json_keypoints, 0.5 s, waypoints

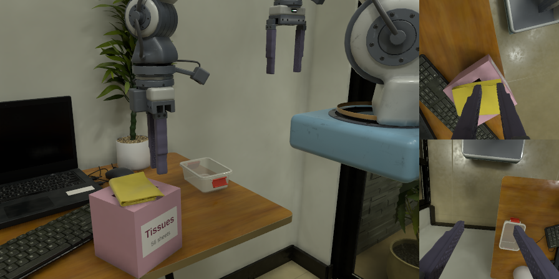R 629 2 1075, 0 0 -100, 0 100 0, 80. L 564 375 928, 0 0 -100, -99 14 0, 24. Camera 42 627 1134, 79 -55 -27, -57 -82 0
{"right": {"points": [629.0, 1.5, 1194.6, 629.0, -48.5, 1074.6, 629.0, 51.5, 1074.6]}, "left": {"points": [564.4, 374.4, 1047.6, 542.2, 377.6, 927.8, 585.5, 371.6, 927.5]}}

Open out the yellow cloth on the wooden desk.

{"right": {"points": [628.9, 1.5, 1194.7, 629.0, -48.5, 1074.7, 628.9, 51.5, 1074.7]}, "left": {"points": [563.1, 374.6, 1007.2, 540.8, 377.6, 887.3, 584.1, 371.9, 887.1]}}
